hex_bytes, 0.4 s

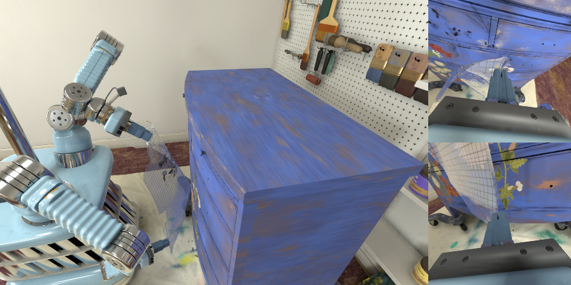R -185 899 554, 81 16 56, 57 -2 -82, 1. L -209 385 613, 81 58 7, 13 -6 -99, 2. Camera 1147, 2 55 83, 100 -3 0

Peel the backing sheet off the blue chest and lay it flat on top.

8FCA3261F909760595FFF7236AD6127D564762FFFF
